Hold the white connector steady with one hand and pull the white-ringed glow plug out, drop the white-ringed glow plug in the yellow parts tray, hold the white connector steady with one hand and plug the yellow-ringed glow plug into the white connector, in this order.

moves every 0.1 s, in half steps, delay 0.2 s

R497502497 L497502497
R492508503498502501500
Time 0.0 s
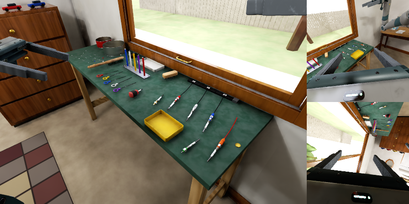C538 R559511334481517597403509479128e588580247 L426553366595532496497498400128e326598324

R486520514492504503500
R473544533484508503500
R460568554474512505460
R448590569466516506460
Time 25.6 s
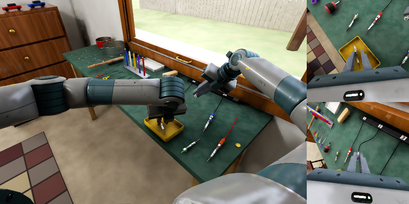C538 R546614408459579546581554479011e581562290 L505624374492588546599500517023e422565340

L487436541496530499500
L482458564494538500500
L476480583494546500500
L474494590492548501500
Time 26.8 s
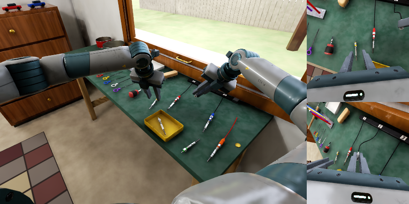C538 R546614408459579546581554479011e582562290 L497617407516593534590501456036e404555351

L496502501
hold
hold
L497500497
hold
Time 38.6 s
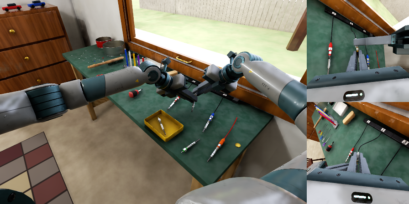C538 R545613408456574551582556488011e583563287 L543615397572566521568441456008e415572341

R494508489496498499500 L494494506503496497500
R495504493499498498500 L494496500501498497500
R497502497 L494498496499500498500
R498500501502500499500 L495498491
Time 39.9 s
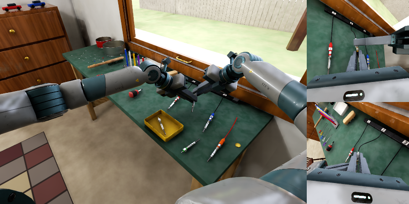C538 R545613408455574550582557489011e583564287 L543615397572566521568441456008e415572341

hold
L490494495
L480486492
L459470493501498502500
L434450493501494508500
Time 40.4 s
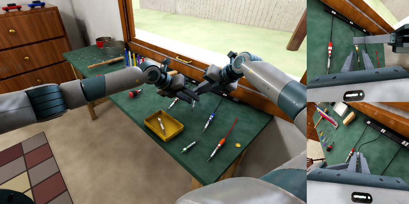C538 R545613409456574551582557489011e582564287 L543615397572567521568441456030e415572341

R496500495499502496500 L408434498502490518500
R496504495494504494500 L388422501501486527500
R497510491487508488500 L374418504502484535530
R498516488479512482500 L369418506501482538500
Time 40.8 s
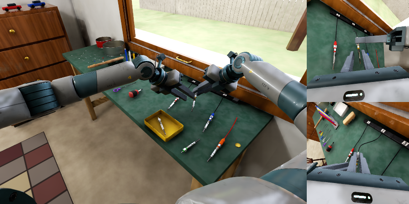C538 R545613409456574551582556489011e583564287 L535609396569569523571443458030e406570346

R499522485472516476500 L379426506500484536500
R500526483467520471500 L400440505500486530500
R502526480466522470500 L431460503499490522500
R502524480466522470500 L460478499
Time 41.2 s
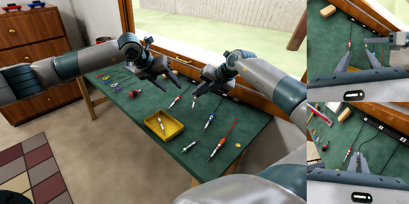C538 R545615408464581546585549480011e582562290 L516597398553580529583458464060e396559352

R502524480466522470500 L480492498498498507500
R502522480464520470500
R501522478464520470500
R499522479466520470500
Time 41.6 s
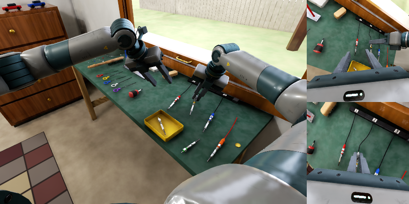C538 R546619405483593533588530463011e577559298 L507592398544584531588465468060e393553354

R497524480472518474500
R496528482480514479500
R497528484487508488500
R498528488
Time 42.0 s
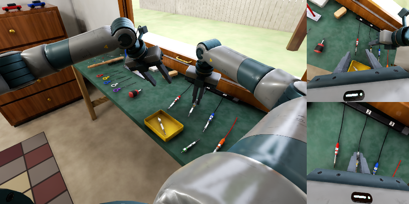C538 R546623402500599516586508450011e570557308 L507592398544585531588466468060e393552354

R497520492497500499519 L499500496
R496512495500500500500
hold
hold
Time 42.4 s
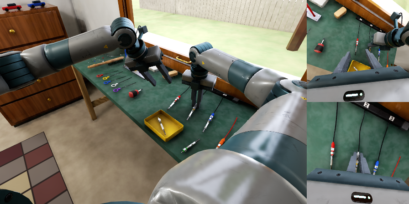C538 R546627401506599510584500446026e568558311 L507591398544584531588466468060e393552354

hold
hold
hold
R497488499
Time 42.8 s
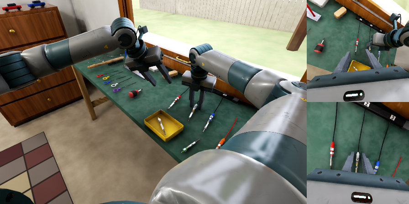C538 R546628401506599510584501446030e568558311 L507592398544585531588466468060e393552354

R497472497502500499500
R500446494509500497500
R502424489517500494530
R509410482528500490500
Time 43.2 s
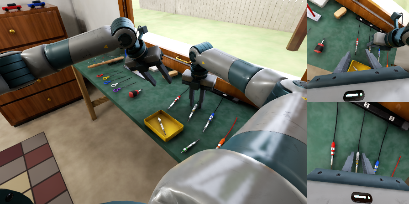C538 R546626401506599511584501446030e568557311 L507592398544585531588466468060e393552354

R511402477536500487500
R512402473540500486500
R510406473540500486500
R507422478534500488500
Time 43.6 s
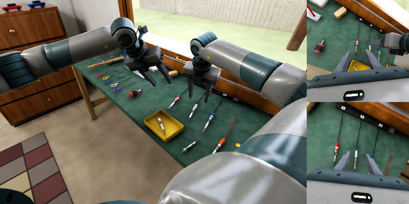C538 R547612398511596526584505447060e575553304 L507591398544584531588466468060e393552354

R505440483526500491500
hold
R500484494
hold
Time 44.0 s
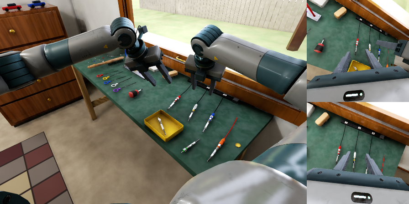C538 R549600395517589543585509448060e582549295 L507591398544584531588466468060e393552354

R497498497
hold
hold
hold
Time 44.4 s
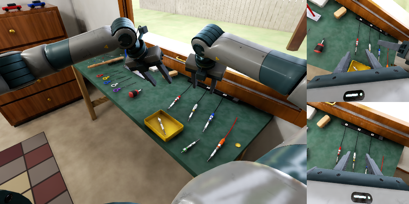C538 R549599395517588544585509448060e583549293 L507592398544585530588466468060e394552354

hold
hold
hold
hold
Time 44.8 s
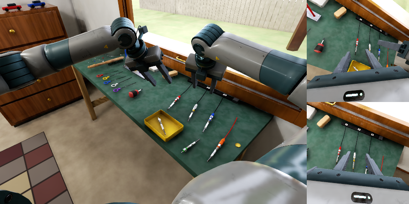C538 R549598395517588544585509448060e583549293 L507591398544584531588466468060e394552354

hold
hold
hold
hold
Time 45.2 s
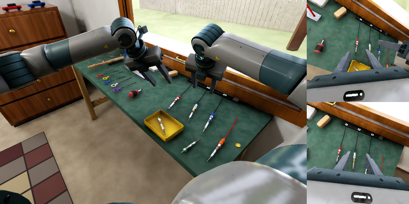C538 R549598395517588544585509448060e583549293 L507591398544584531588466468060e394552354

done
